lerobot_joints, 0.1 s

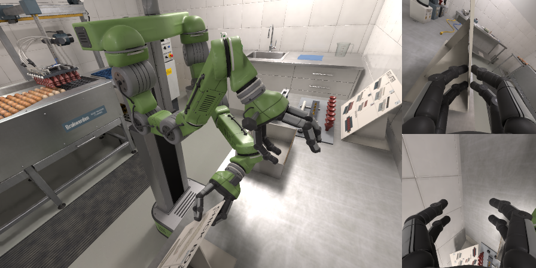R joints 6 5 80 63 135 134 -53, 627 -234 345, 67 1 -74, -74 0 -67, 77, tips 19 -47 147, 18 46 147, -18 47 147, -18 -47 147. L joints -40 27 45 15 91 -72 59, 462 -394 153, -17 -94 -30, -87 0 50, 2, tips 18 9 147, 18 -9 147, -18 -8 147, -18 10 147. Torso joints 736. Base. Camera 634 -604 623, -47 67 -57, 84 53 -8
{"right_j1.pos": 5.7, "right_j2.pos": 4.6, "right_j3.pos": 80.1, "right_j4.pos": 63.0, "right_j5.pos": 134.7, "right_j6.pos": 134.1, "right_j7.pos": -52.8, "right_grip.pos": 61, "right_thumb_x.pos": 18.7, "right_thumb_y.pos": -47.2, "right_thumb_z.pos": 146.9, "right_index_x.pos": 18.4, "right_index_y.pos": 46.3, "right_index_z.pos": 147.1, "right_middle_x.pos": -18.4, "right_middle_y.pos": 47.5, "right_middle_z.pos": 146.8, "right_ring_x.pos": -18.4, "right_ring_y.pos": -47.0, "right_ring_z.pos": 147.0, "left_j1.pos": -40.0, "left_j2.pos": 27.4, "left_j3.pos": 45.2, "left_j4.pos": 15.5, "left_j5.pos": 91.1, "left_j6.pos": -72.1, "left_j7.pos": 58.9, "left_grip.pos": 2, "left_thumb_x.pos": 18.4, "left_thumb_y.pos": 9.2, "left_thumb_z.pos": 146.9, "left_index_x.pos": 18.4, "left_index_y.pos": -9.3, "left_index_z.pos": 146.8, "left_middle_x.pos": -18.4, "left_middle_y.pos": -7.9, "left_middle_z.pos": 147.3, "left_ring_x.pos": -18.4, "left_ring_y.pos": 10.2, "left_ring_z.pos": 146.6, "t1.pos": 735.9, "forward.pos": 0.0, "left.pos": 0.0, "turn_left.pos": 0.0}

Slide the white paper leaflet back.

{"right_j1.pos": 5.7, "right_j2.pos": 4.6, "right_j3.pos": 80.1, "right_j4.pos": 63.0, "right_j5.pos": 134.7, "right_j6.pos": 134.1, "right_j7.pos": -52.8, "right_grip.pos": 61, "right_thumb_x.pos": 18.7, "right_thumb_y.pos": -47.1, "right_thumb_z.pos": 147.0, "right_index_x.pos": 18.4, "right_index_y.pos": 46.5, "right_index_z.pos": 147.2, "right_middle_x.pos": -18.4, "right_middle_y.pos": 47.6, "right_middle_z.pos": 146.7, "right_ring_x.pos": -18.4, "right_ring_y.pos": -47.4, "right_ring_z.pos": 146.9, "left_j1.pos": -39.5, "left_j2.pos": 25.5, "left_j3.pos": 47.0, "left_j4.pos": 16.1, "left_j5.pos": 91.2, "left_j6.pos": -72.9, "left_j7.pos": 59.6, "left_grip.pos": 0, "left_thumb_x.pos": 18.4, "left_thumb_y.pos": 8.5, "left_thumb_z.pos": 146.8, "left_index_x.pos": 18.4, "left_index_y.pos": -4.3, "left_index_z.pos": 146.8, "left_middle_x.pos": -18.4, "left_middle_y.pos": -6.4, "left_middle_z.pos": 146.8, "left_ring_x.pos": -18.4, "left_ring_y.pos": 5.2, "left_ring_z.pos": 146.6, "t1.pos": 735.8, "forward.pos": 0.0, "left.pos": 0.0, "turn_left.pos": 0.0}
